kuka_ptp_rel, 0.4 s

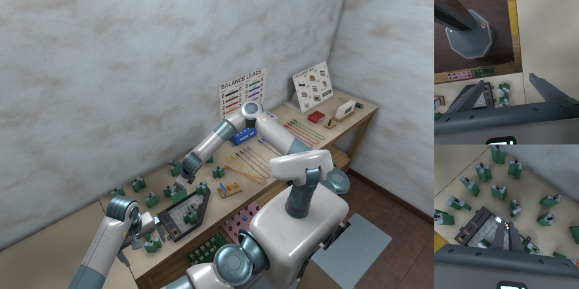R joints 107 1 -108 101 -102 62 75, 593 160 147, 38 21 -90, 50 -87 0, 11. L joints 101 84 -71 136 -67 109 -124, 343 421 256, 0 0 -100, 0 100 0, 128. Torso joints 655. Base. Camera -139 413 1093, 61 -43 -66, -60 -80 -5

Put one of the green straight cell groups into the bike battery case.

R: PTP_REL {A1 -3.39, A2 -0.89, A3 -3.01, A4 -0.40, A5 -4.68, A6 -1.93, A7 2.54}
R: GRIP(0.0)
L: PTP_REL {A1 -0.04, A2 0.06, A3 -0.03, A4 0.09, A5 -0.05, A6 -0.07, A7 0.00}
